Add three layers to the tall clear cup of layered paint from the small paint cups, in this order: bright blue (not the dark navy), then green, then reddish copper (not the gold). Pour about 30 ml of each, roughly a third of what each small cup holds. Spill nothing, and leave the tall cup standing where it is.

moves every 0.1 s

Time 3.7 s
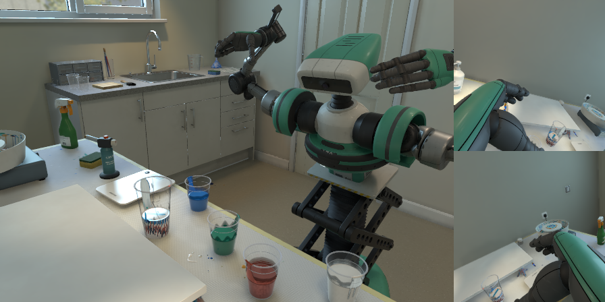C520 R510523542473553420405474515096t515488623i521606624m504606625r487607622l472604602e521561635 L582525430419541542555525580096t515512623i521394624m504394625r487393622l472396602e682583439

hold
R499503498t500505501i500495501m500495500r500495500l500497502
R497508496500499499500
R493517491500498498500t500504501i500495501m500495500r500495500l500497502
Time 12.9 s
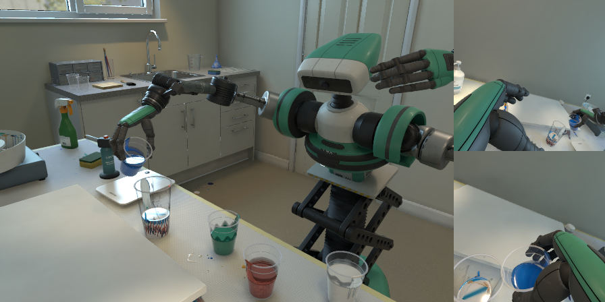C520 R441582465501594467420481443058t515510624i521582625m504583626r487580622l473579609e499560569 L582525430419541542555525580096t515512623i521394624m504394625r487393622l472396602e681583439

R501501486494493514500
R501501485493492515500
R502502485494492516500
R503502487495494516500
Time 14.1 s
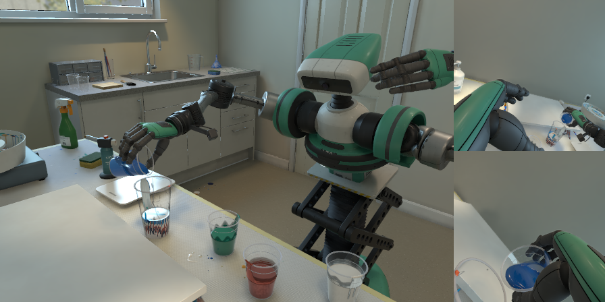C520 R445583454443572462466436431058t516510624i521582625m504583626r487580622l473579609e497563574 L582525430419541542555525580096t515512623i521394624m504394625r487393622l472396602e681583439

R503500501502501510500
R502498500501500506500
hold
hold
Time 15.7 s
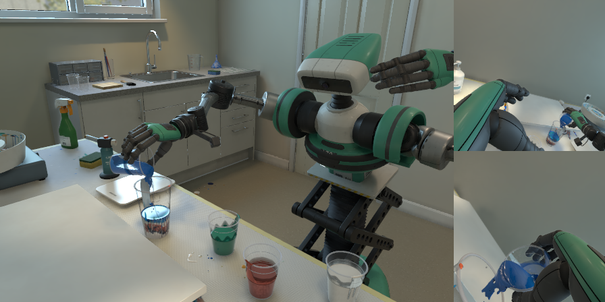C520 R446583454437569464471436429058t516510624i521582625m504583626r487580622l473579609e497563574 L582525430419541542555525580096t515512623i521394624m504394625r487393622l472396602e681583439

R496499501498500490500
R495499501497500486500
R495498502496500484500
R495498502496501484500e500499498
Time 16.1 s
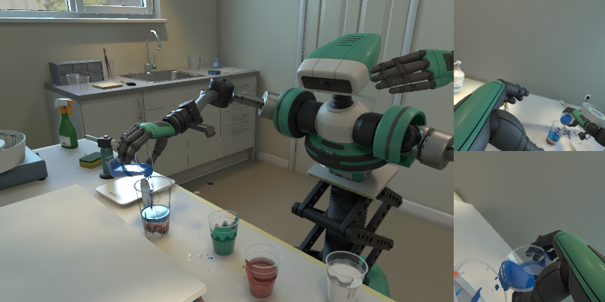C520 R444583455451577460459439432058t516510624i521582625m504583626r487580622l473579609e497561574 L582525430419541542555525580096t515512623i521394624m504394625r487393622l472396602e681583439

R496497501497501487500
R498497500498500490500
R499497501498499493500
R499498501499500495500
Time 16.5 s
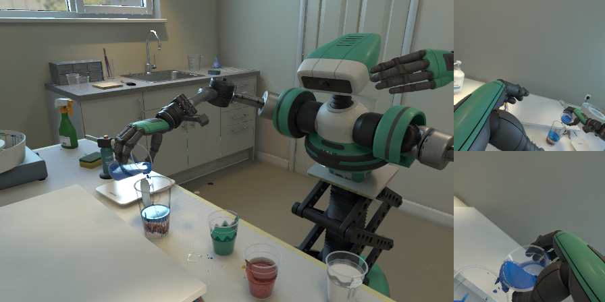C520 R443583455464583457449444435058t516510624i521582625m504583626r487580622l473579609e498561573 L582525430419541542555525580096t515512623i521394624m504394625r487393622l472396602e681583439

R499498501499500495500
R499497500499500495500
R498497501498500493500
R497497501498500490500
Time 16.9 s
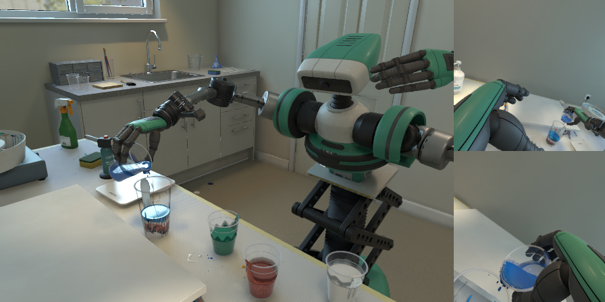C520 R443582455472585455444447436058t516510624i521582625m504583626r487580622l473579609e498561573 L582525430419541542555525580096t515512623i521394624m504394625r487393622l472396602e681583439

R495498502498500487500
R494497502497500486500
R495497502497500487500
R496498501497500490500
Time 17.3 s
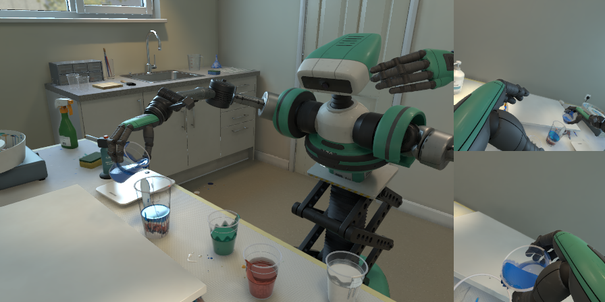C520 R441582455489587452435457438058t516510624i521582625m504583626r487580622l473579609e498562571 L582525430419541542555525580096t515512623i521394624m504394625r487393622l472396602e681583439

R498498500498500494500
R499499501499500497500
R500499501500500499500
hold
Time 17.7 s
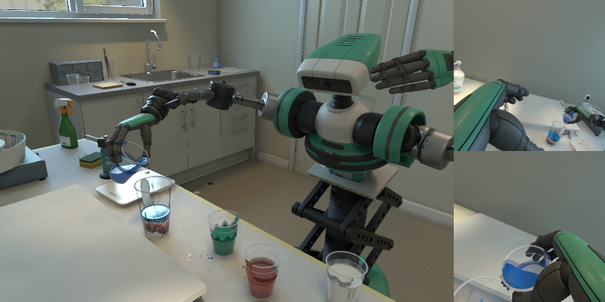C520 R441581456494586450432460438058t516510624i521582625m504583626r487580622l473579609e497563570 L582525430419541542555525580096t515512623i521394624m504394625r487393622l472396602e681583439

hold
R500499500
hold
hold
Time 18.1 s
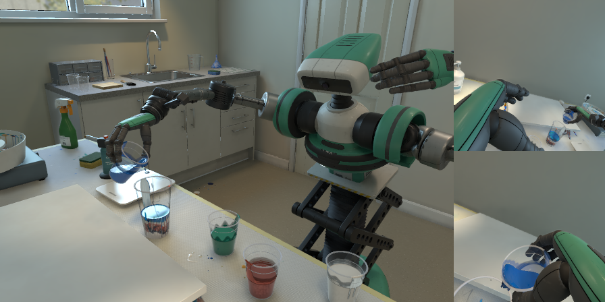C520 R441581455494586450432460438058t516510624i521582625m504583626r487580622l473579609e497563570 L582525430419541542555525580096t515512623i521394624m504394625r487393622l472396602e681583439

hold
hold
hold
hold
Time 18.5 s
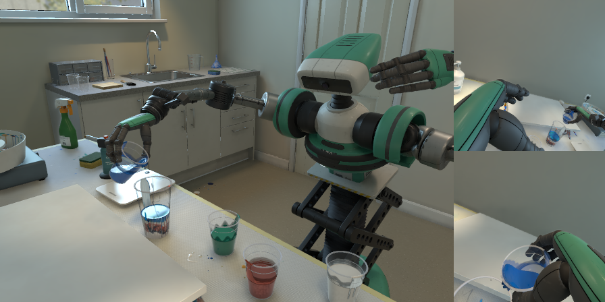C520 R441581455494586450432460438058t516510624i521582625m504583626r487580622l473579609e497563570 L582525430419541542555525580096t515512623i521394624m504394625r487393622l472396602e681583439

hold
hold
hold
hold
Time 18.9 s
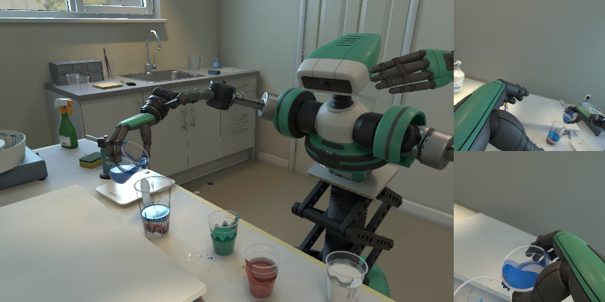C520 R441581455494586450432460438058t516510624i521582625m504583626r487580622l473579609e497563570 L582525430419541542555525580096t515512623i521394624m504394625r487393622l472396602e681583439

hold
hold
hold
hold
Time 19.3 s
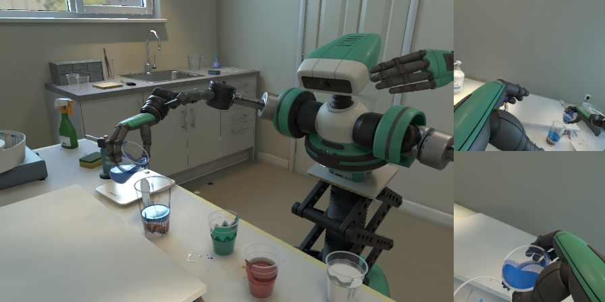C520 R441581455494586450432460438058t516510624i521582625m504583626r487580622l473579609e497563570 L582525430419541542555525580096t515512623i521394624m504394625r487393622l472396602e681583439

hold
hold
R501498506500501499500
R501498513499502497500
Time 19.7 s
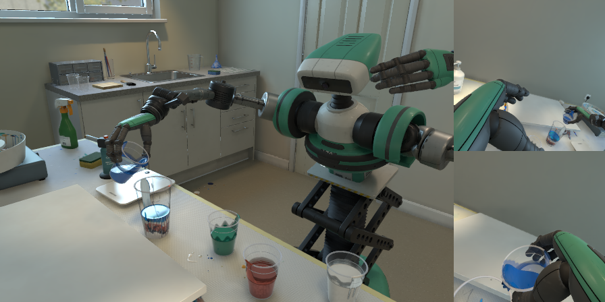C520 R441581456494586450432460439058t516510624i521582625m504583626r487580622l473579609e497563571 L582525430419541542555525580096t515512623i521394624m504394625r487393622l472396602e681583439

R503498523498503495500e496501524
R508499531496505493500e495502534
R515501536495507490500e498502544
R522506537495508488500e501504546
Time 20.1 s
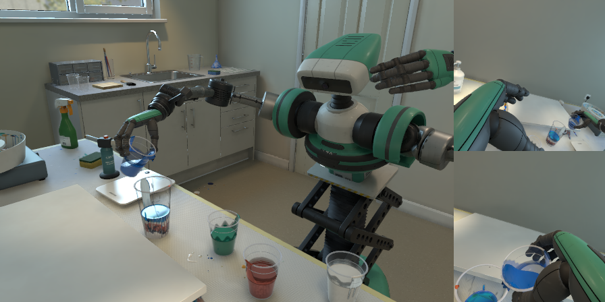C520 R445581468499584445423464447058t516510624i521582625m504583626r487580622l473579609e496563585 L582525430419541543555525580096t515512623i521394624m504394625r487393622l472396602e681583438

R529512533494508487500
R535519527494508486500
R538524520494509486500
R538528515494509486500
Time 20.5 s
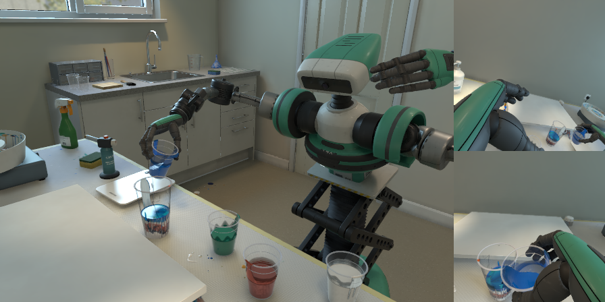C520 R459588479507577437411475461058t516510624i521582625m504583626r487580622l473579609e498567602 L582525430419541543555525580096t515512623i521394624m504394625r487393622l472396602e681583439

R537532512494509486500
R535535509495508487500
R531535506495508488500
R525533505495507488500e501503505
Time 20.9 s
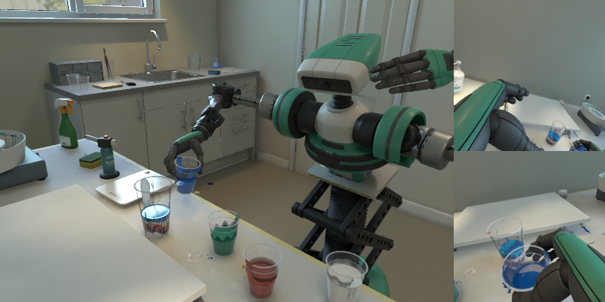C520 R474603483511569429404490475058t516510624i521582625m504583626r487580622l473579609e500572609 L582525430419541542555525580096t515512623i521394624m504394625r487393622l472396602e681583439

R519529504496505490500e501499502
R513524503497504493500e500499500
R507519502499503496500
R503512501
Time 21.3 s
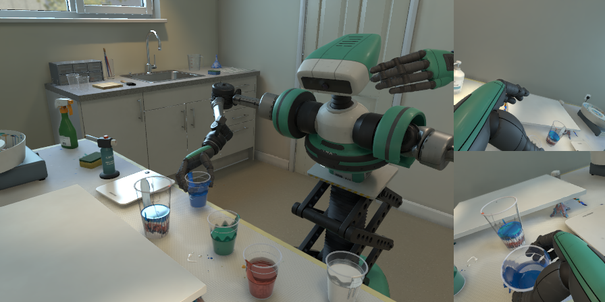C520 R480613484514564424402499481058t516510624i521582625m504583626r487580622l473579609e500572609 L582525430419541542555525580096t515512623i521394624m504394625r487393622l472396602e682583439

R501507501500500499500
R500504500i499490499m500495499
R500502500t500510501i499496501m500499500r500503500l500504500
R500501500t500495501i500509501m500510500r500510500l500514499
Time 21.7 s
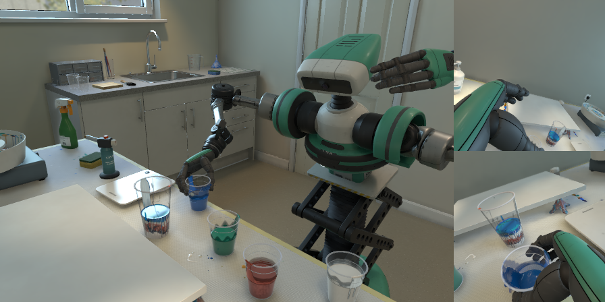C520 R480616484514564424402500481059t515510625i521583626m504584626r487581622l472580609e499573609 L582525430419541542555525580096t515512623i521394624m504394625r487393622l472396602e682583439

Rt500485500i500513500m500516500r500515501l500518497
Rt499483499i500516499m500515500r500517500
Ri500510499r500511499l500508497
Rt500496499m500502499
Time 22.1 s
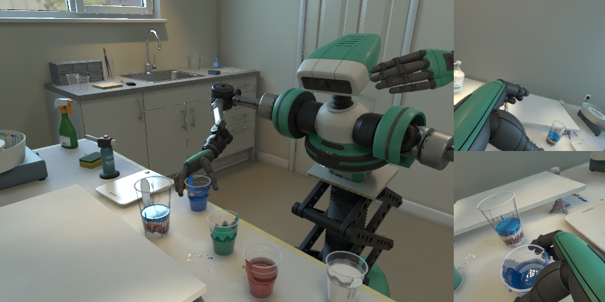C520 R480616484514564424402500481092t515493624i521600626m504600626r487599622l472598606e499573609 L582525430419541542555525580096t515512623i521394624m504394625r487393622l472396602e682583439

hold
hold
hold
Le494504496
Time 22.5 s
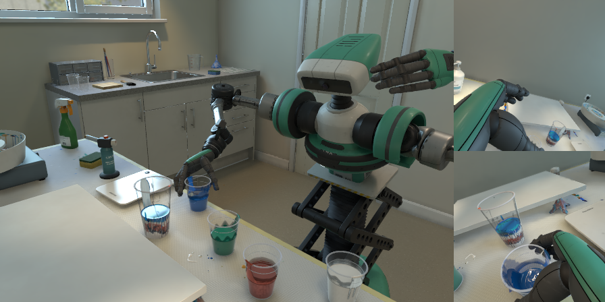C520 R480616484514564424402500481092t515493624i521601625m504600625r487601621l473599605e499573609 L582525430419541542555525580096t515512623i521394624m504394625r487393622l472396602e682583439

Le490508493
L499499501e489506493
Le487508492
Le482510490
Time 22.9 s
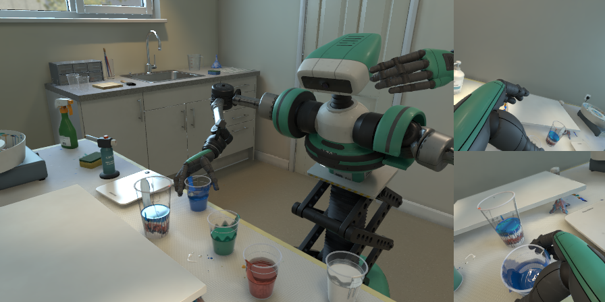C520 R480616484514564424402500481092t515493624i521601625m504600625r487601621l473599605e500572609 L582525430419541542554525580096t515512623i521394624m504394625r487393622l472396602e677586435

L500500501e479512489
L500499501e481509491
Le489505495
hold
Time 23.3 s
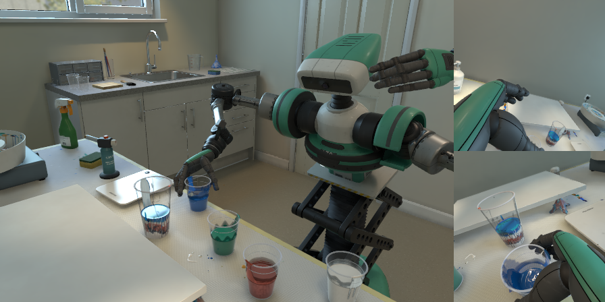C520 R480616484514564424402500481092t515493624i521601625m504600625r487601621l473599605e499573609 L582525430419541542554525580096t515512623i521394624m504394625r487393622l472396602e669590432

hold
R500498503 L497504501t500498501i500502501m500502500r500502500l500501501
R499496505 L492510500500499499500t500496501i500505501m500505500r500505500l500503502
R498493510 L485518500501497498500m500505500r500505500
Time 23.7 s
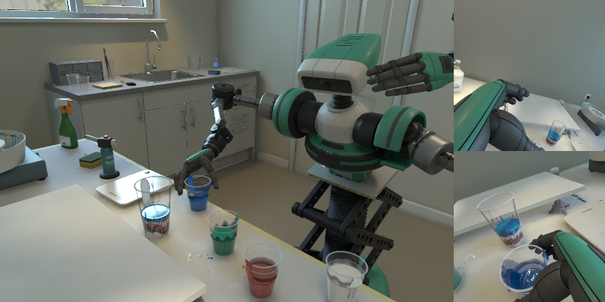C520 R480615485514564424402500481092t515493624i521601625m504600625r487601621l473599605e500573610 L581527430419541542554524580096t515510624i521397625m504396625r488396622l472397603e669592432

R497488516 L479525501502495498500t500495501i500504500m500505500r500505500l500503501
R497483522 L474533501502494498500t500492502i500503501m500501500l500503501
R497479527 L470539500503494497500t500498500i500501500m500502500l500500501
R498474529 L468541500503494497500t500496501i500503501l500500501
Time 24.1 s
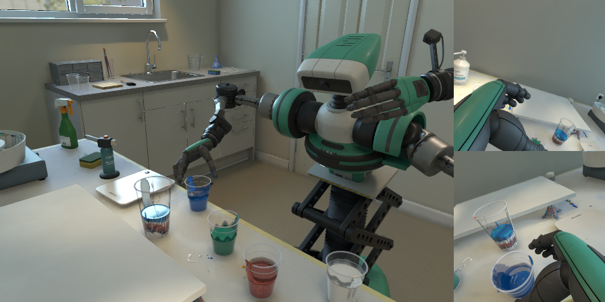C520 R479609494514564424402500482092t515493624i521601625m504600625r487601621l473599605e505574620 L569541430417543537548519585087t515503625i521401626m504400625r488400622l472400604e668598432

R500471530 L468541500503493497500t500491501i500506501m500503500
R503473527 L468542500503493497500t500502499i500499499m500501500
R505477522 L468542500502494497500i500497499
R504483515 L468542500502494497500m500499500
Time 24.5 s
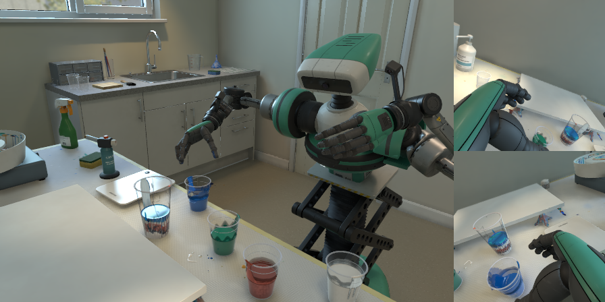C520 R480597506514564424402500482092t515493624i521601625m504600625r487601621l473599605e512579630 L555559429416545530540514590085t515503625i521403625m504402625r488401622l472401605e667602433

R503489509 L468541500503493497500
R501495504 L467540500503493497500
L467541500503493497500
L467541500503493497500
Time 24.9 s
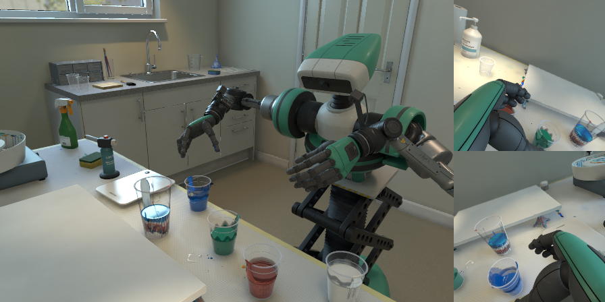C520 R481594508514564424402500482092t515493624i521601625m504600625r487601621l473599605e513580632 L540578429416548524531508595089t515505624i521401625m504401625r488401622l472401605e658608432

L466539501503493497500
L465539501502493496500
L466538502502493496500
L469533502502494497500
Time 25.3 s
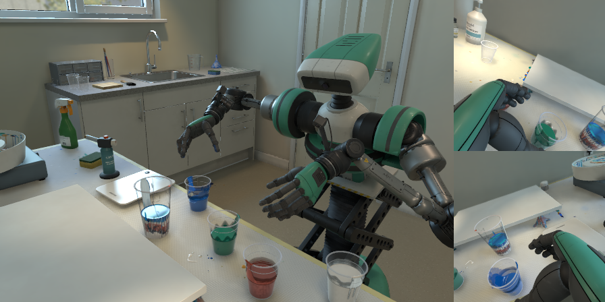C520 R481594508514564424402500481092t515493624i521601625m504600625r487601621l473599605e513580632 L525596429416552517522503598089t515505624i521401625m504401625r488401622l472401605e643617434

L474527501502495498500
L482519501501496499500
L489512501501498499500
L495505501
